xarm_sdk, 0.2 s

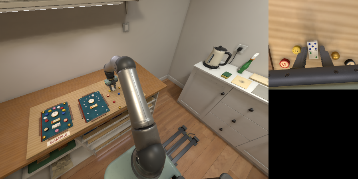R 664 -96 32, 0 0 -100, 16 -99 0, 31. Base. Camera 0 105 700, 58 -39 -72, -56 -83 0
arm.set_servo_cartesian([664.0, -96.1, 31.8, 179.9, 0.2, 9.3])
arm.set_gripper_position(241)
base.move(0.0, 0.0, 0.0)

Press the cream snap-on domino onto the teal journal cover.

arm.set_servo_cartesian([663.8, -96.2, 31.7, 180.3, -0.1, 9.3])
arm.set_gripper_position(1)
